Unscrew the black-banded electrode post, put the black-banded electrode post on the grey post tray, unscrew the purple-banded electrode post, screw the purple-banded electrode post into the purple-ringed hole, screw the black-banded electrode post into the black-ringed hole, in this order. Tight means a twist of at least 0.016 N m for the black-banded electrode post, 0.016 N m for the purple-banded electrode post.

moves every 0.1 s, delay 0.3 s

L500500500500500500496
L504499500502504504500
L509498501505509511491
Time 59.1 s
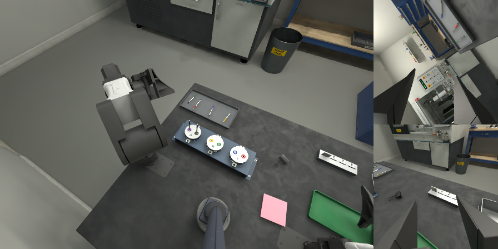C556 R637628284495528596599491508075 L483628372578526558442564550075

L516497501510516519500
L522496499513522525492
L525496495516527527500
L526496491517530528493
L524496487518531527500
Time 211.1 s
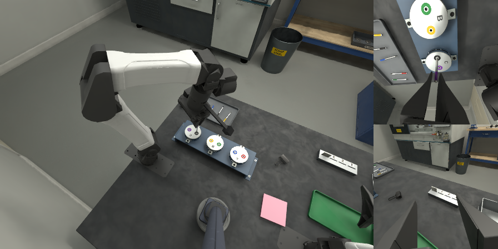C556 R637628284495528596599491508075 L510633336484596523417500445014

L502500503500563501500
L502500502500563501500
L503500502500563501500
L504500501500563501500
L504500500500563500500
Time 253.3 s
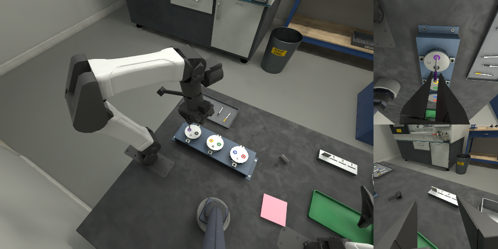C556 R637628284495528596599492508075 L505633340522597489552498586014

L498500501500434498500
L498500501500434499500
L499500501501435499500
L498500501501434499500
L498500500501434499500
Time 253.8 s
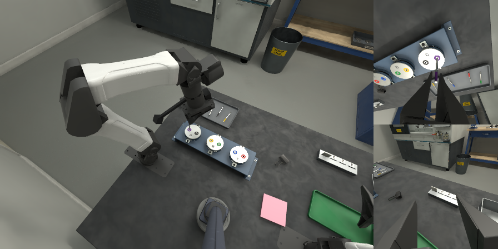C556 R637628284495528596599492508075 L504633341520596518441497581014

L498500500501435499500
L497500499501435499500
L497500499501435499500
L498500499501436499500
L499499499501449500496
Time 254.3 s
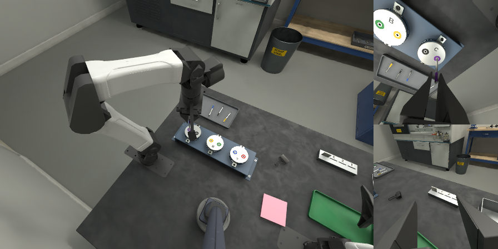C556 R637628284495528596599492508075 L503633340497596527400498496014

L499499500501470500500
L500500500501489500497
hold
L500500499500500500497
hold
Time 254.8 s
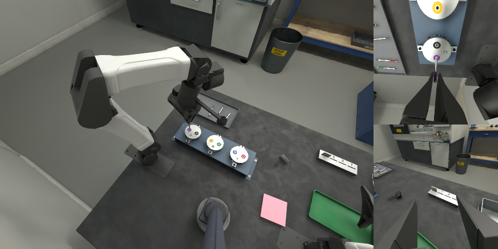C556 R637628284495528596599492508075 L503633340480596519432500427005

L500500500499513500500
L500500502500536501504
L501500502500555501500
L501500502499562501500
L501500502499564501500
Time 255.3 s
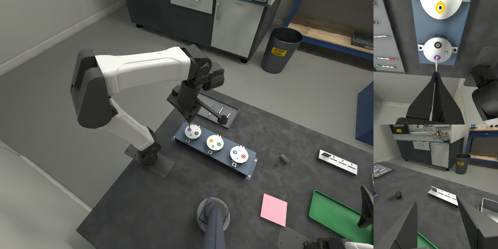C556 R637628284495528596599492508075 L503633340482596521425500434004

L502500502499565501500
L503500501500565501500
L503500501500565501500
L503500501500565501500
L503500500500566501500
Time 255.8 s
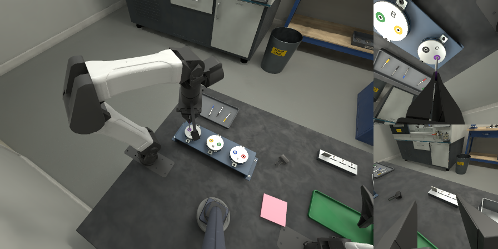C556 R637628284495528596599492508075 L504633341509596526408498540004

L503500500500566501500
L503500499500565501500
L502500499500565501500
L501500498500566501500
L501500498500565500500
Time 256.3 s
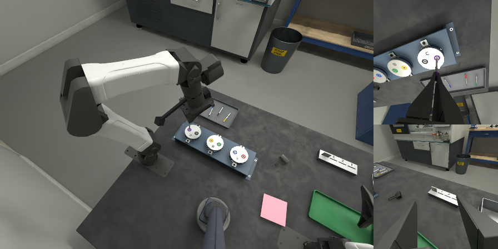C556 R637628284495528596599492508075 L504633341525597508481497598004

L500500498499565501500
L500500497499566501500
L499500497500566501500
L499500498500552500500
L499500499499529500500
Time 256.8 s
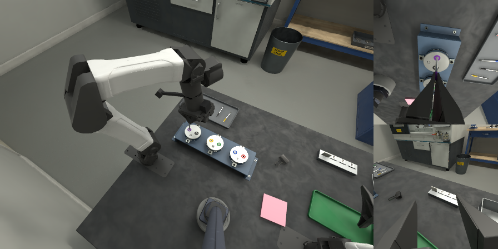C556 R637628284495528596599492508075 L505633340517597482578498563004

hold
hold
hold
L501500500500500500510
hold
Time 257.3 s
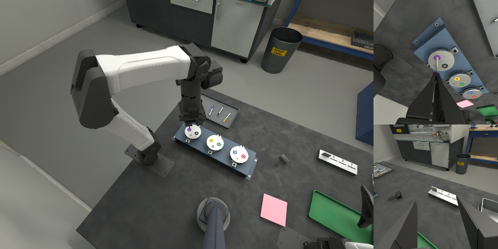C556 R637628284495528596599492508075 L504633339504597475599499510004

hold
L500499500
L501499500500487500500
L502500501500464499500
L502500502501444498500
L502500501501436498500
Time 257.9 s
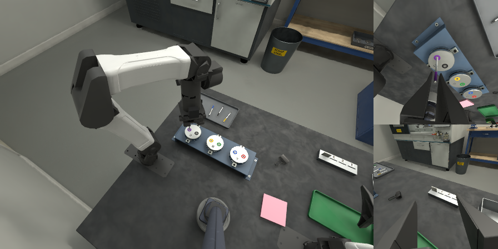C556 R637628284495528596599492508075 L504633339504597476599499511014

L502500501500434498500
L501500501500435498500
L500500502500436498500
L500500502500435498500
L500500502500435498500
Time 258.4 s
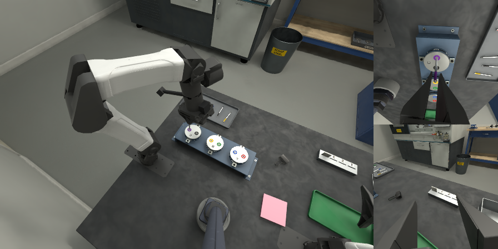C556 R637628284495528596599492508075 L505633340523597490551497586014

L499500501500435499500
L498500501500434499500
L498500501501435499500
L498500501501435499500
L498500501501435499500
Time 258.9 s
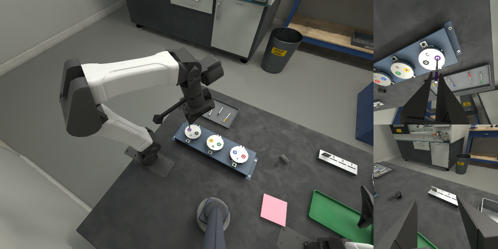C556 R637628284495528596599492508075 L504633340520596518441497581014

L498500500501435499500
L498500499501435499500
L498499499501435499500
L498499499501435499500
L498500499501448500496
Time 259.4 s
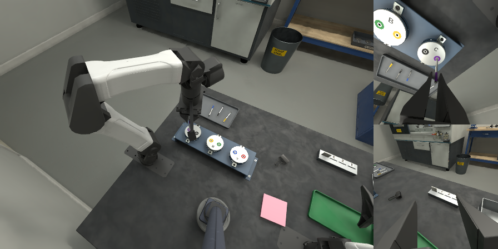C556 R637628284495528596599492508075 L503633340498596527400498497014

L499500500501470500500
L499500500501489500497
L500499500500498500500
L500499500500500500497
hold
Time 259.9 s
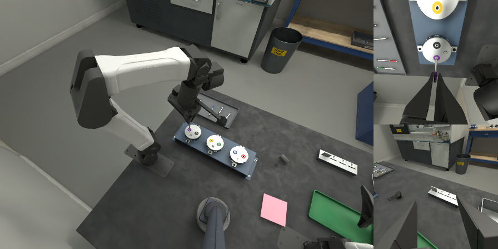C556 R637628284495528596599492508075 L503633340480596519432500427005

L500500500500513500500
L500500501500536501504
L500500502500555501500
L500500503499563501500
L501500502499565502500
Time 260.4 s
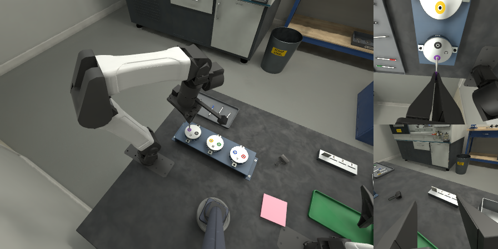C556 R637628284495528596599492508075 L503633340482596521425500434004

L502500502500565502500
L502500501500565501500
L503500501500565501500
L503500501500565501500
L503500501500566501500
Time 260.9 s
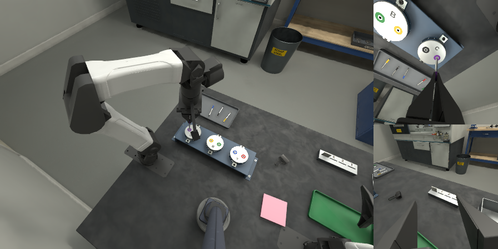C556 R637628284495528596599492508075 L503633341507596527405498530004

L503500500500565501500
L503500499500565501500
L502500499500566501500
L501500498500567501500
L501500498500566501500
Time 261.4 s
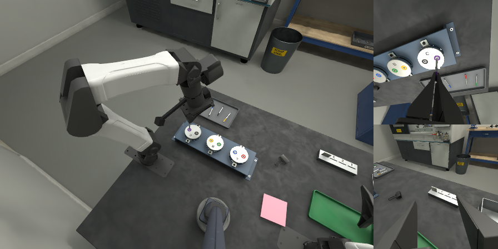C556 R637628284495528596599492508075 L504633341525597508480497598004

L500500498500565501500
L500500498499565501500
L499500498499565501500
L499500498499553500500
L499499498500530500500
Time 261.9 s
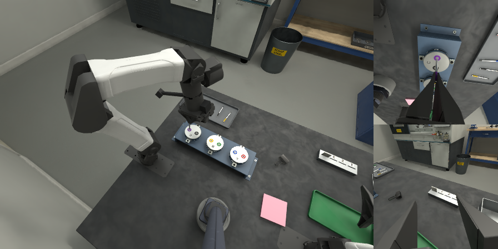C556 R637628284495528596599492508075 L505633340517597482577498563004

L500499499
hold
hold
L500500500500500500510
hold
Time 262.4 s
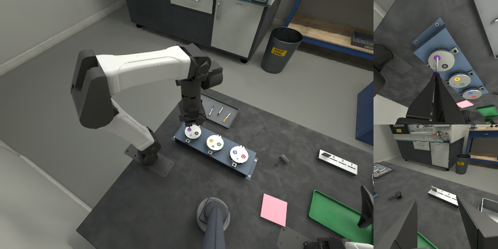C556 R637628284495528596599492508075 L504633339503597476599499510004

hold
hold
L501499501500487499500
L502500502500464499500
L502500502500445499500
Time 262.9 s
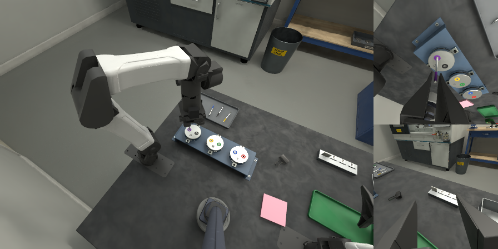C556 R637628284495528596599492508075 L504633339504597476599499511014

L502500501500436499500
L502500501500436498500
L501500501501435498500
L500500501501435498500
L500500502500434498500
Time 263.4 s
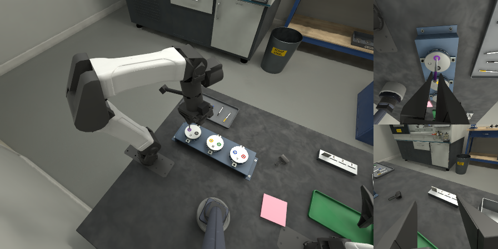C556 R637628284495528596599492508075 L505633340523597489552497585014

L500500502500435498500
L499500501500436499500
L498500501501435499500
L498500502501434499500
L498500501501435499500
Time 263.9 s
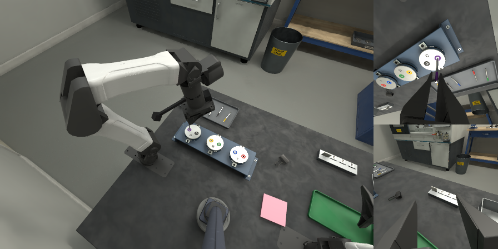C556 R637628284495528596599491508075 L504633340523597513460497592014

L498499500501435499500
L498499500501435499500
L497500500501435499500
L498500499501436499500
L498500498501435499500
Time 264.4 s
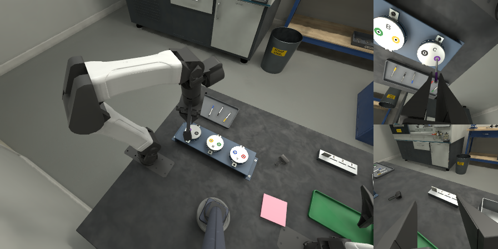C556 R637628284495528596599492508075 L503633340500596527400498507014

L498500499501448500496
L498500500501471500500
L500499500501489500497
hold
L500499499500500500497
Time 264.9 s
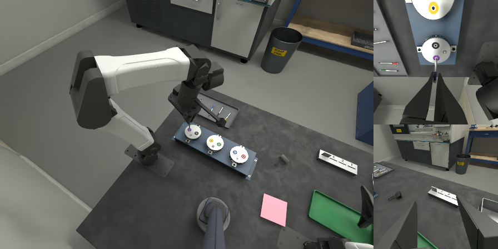C556 R637628284495528596599492508075 L503633340480596519430500428010

hold
L500500500499513500500
L501500501499536500504
L501500502499555501500
L501500502499563501500
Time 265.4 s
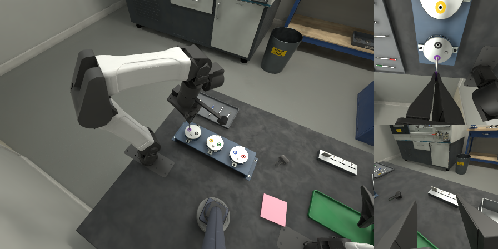C556 R637628284495528596599492508075 L503633340480596520428500430004

L502500501499564501500
L502500501500564501500
L502500501500564501500
L503500501500566501500
L503500500500566501500
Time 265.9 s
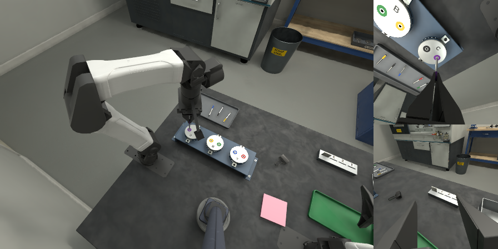C556 R637628284495528596599492508075 L503633341506596527404498529004

L503500500500566501500
L503500500500565502500
L502500499500565502500
L502500499500566501500
L501500498500566501500
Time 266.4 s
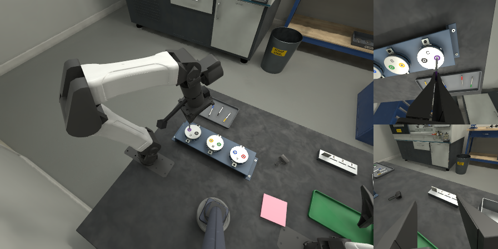C556 R637628284495528596599492508075 L504633341524596511470497595004

L501500498500566501500
L500500498500566501500
L499500498499566501500
L499500498499565501500
L499499498500552501500
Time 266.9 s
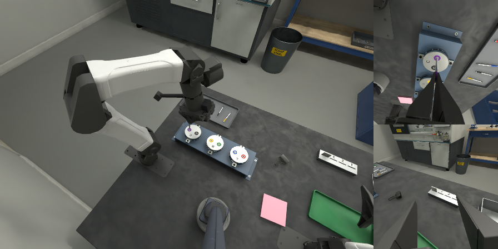C556 R637628284495528596599492508075 L505633340519597484570498571004

L499499498500530500500
hold
hold
L501499500500501500510
hold
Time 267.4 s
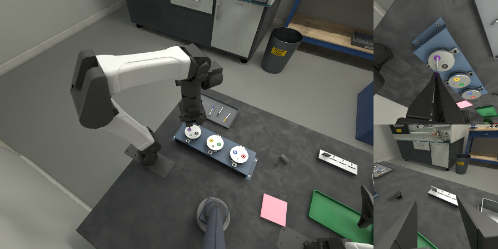C556 R637628284495528596599492508075 L504633339504597476599499511004

hold
L500500500
L500500500500496500500
L500500501500476499500
L501500502500453499500
L502500501500440499500
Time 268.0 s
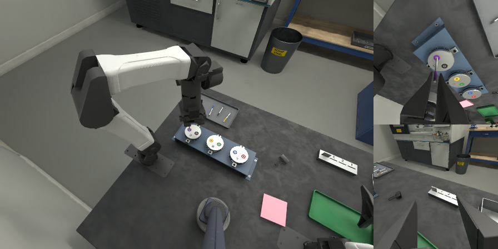C556 R637628284495528596599492508075 L505633339504597476599499510014

L502500501500435499500
L502500501500435498500
L501500502501436498500
L501500502501435498500
L500500502500435498500
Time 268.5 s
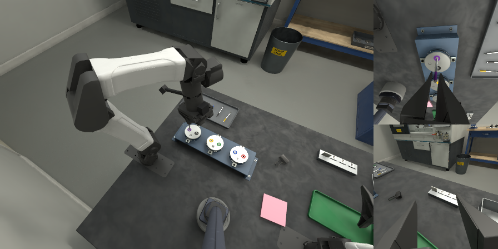C556 R637628284495528596599492508075 L505633340522597489552497586014

L499500502500434498500
L498500501501435499500
L498500502501435499500
L498500501501434499500
L498500500501435498500
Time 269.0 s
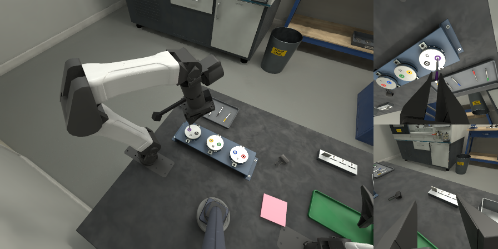C556 R637628284495528596599492508075 L504633340523597513460497591014

L498500500501435499500
L497500500501436499500
L497500499501435499500
L498500499501436499500
L499500499501440499496
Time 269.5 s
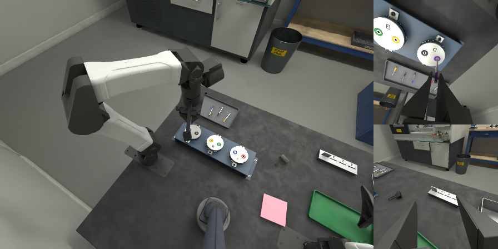C556 R637628284495528596599492508075 L503633340498596527400498497014

L499499500501459500500
L499499500501481500497
L500500500500495500500
L500500499500499500497
L500500499
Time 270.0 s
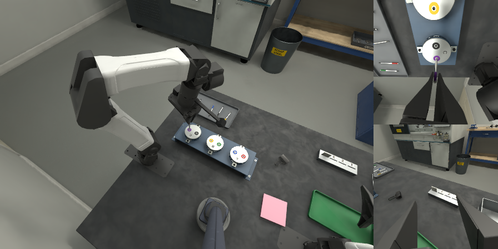C556 R637628284495528596599492508075 L503633340480596520430500429005

L500500500500504500500
L500500501500524500504
L500500502500546501500
L501500502499560501500
L501500502499564502500
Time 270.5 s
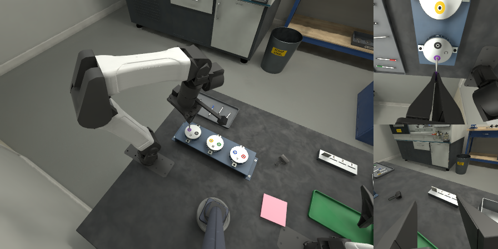C556 R637628284495528596599492508075 L503633340481596520428500430004

L502500502499564502500
L502500502500564501500
L503500501500566501500
L503500501500566501500
L503500501500565501500
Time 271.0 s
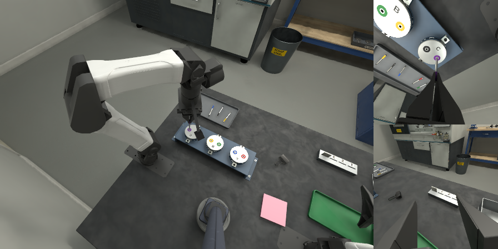C556 R637628284495528596599492508075 L503633341503596527402498520004

L504500500500565501500
L503500500500565501500
L502500499500565501500
L502500498500566501504
L501500498500566501500
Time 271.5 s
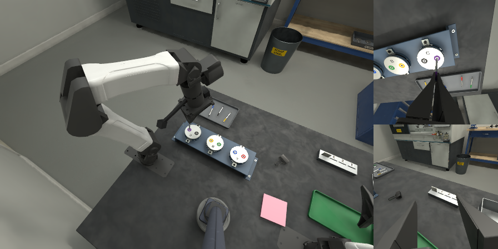C556 R637628284495528596599492508075 L504633341524597510471497596004

L501500498499565501500
L500500497499566501500
L499500497499566500500
L499500498499561500500
L499500498499542500500
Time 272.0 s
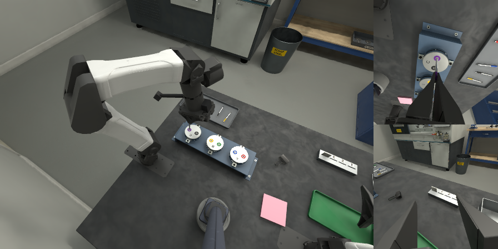C556 R637628284495528596599491508075 L505633340516597482578498563004

hold
hold
hold
L501499499500501500510
hold
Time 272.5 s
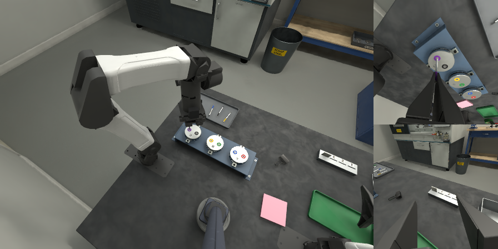C556 R637628284495528596599492508075 L504633339504597476599499510004

hold
L500500500
L500500501500487500500
L501500501500464499500
L502500501500444499500
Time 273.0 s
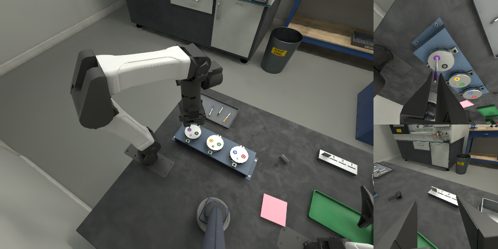C556 R637628284495528596599492508075 L504633339504597476599499511014

L502500501500436498500
L502500501500435498500
L501500501500435498500
L501500502500435498500
L500500502500434498500
